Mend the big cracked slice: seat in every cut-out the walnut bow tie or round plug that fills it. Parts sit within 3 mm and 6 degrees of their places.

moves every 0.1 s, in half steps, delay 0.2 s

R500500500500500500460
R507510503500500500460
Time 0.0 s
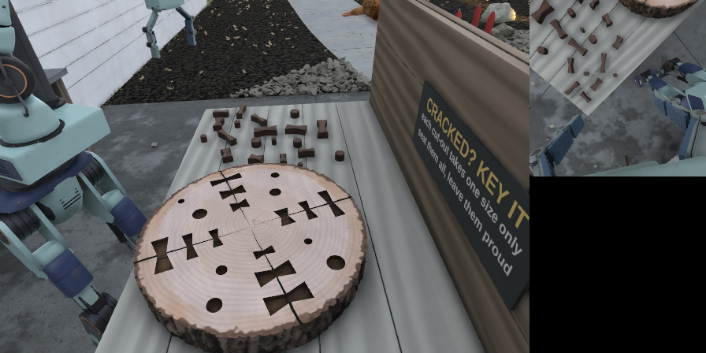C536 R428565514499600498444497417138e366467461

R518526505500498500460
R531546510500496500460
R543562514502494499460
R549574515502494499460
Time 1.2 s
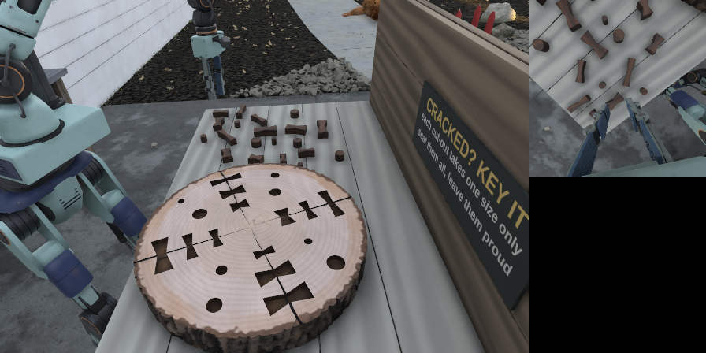C536 R453604522499600499453498412037e393485479

R539568512502496496500
R527550508
R516536506502498499500
R509522503
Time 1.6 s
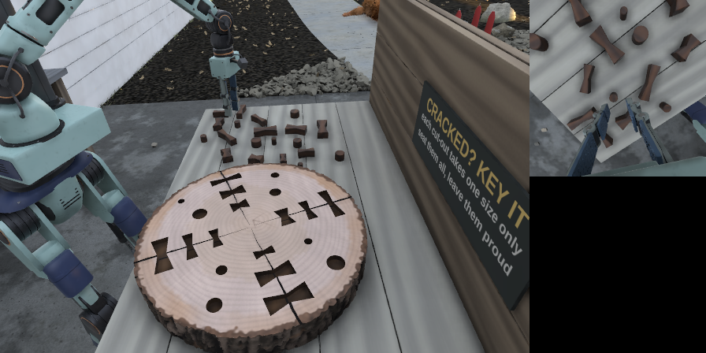C536 R463621526500600499457499410037e404499485

R506512501
R501506502
hold
hold
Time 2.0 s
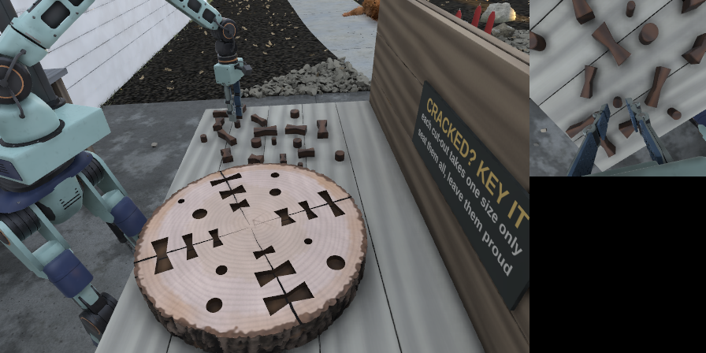C536 R465626526500600500457500410037e407504486

hold
R502510499
R503522498
R502524499
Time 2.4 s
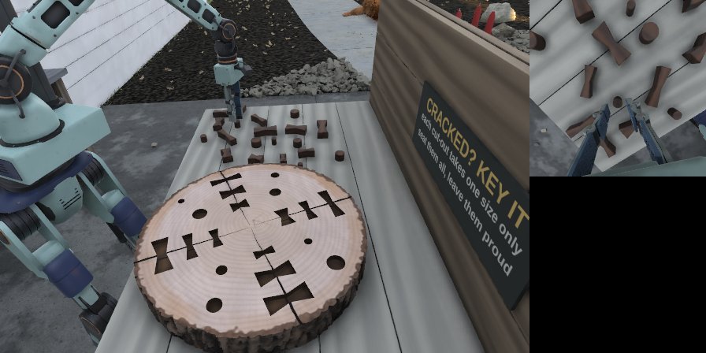C536 R465626526501600500457500410037e407504486

R500518500
R500508500
R500504500
R500502500499500498463
